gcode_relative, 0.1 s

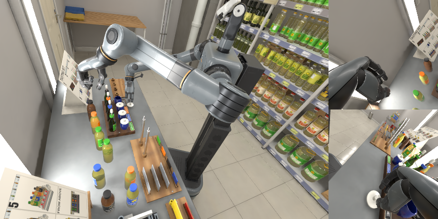R 542 -76 64, 0 1 -100, -25 97 1, 22, tips 16 27 123, 25 66 125, 6 66 124, -13 40 67. L 558 378 454, 1 0 -100, -100 -9 -1, 18, tips 17 -30 123, 25 -64 125, 6 -64 124, -13 -40 66. Base. Camera 281 859 815, 0 -77 -64, -98 -14 17

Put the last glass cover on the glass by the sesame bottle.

T1 G91 G1 X0.4 Y0.6 Z-2.4 A0.0 B0.0 C0.0 S22.5
T2 G91 G1 X0.0 Y0.0 Z0.0 A0.0 B0.0 C0.0 S17.1
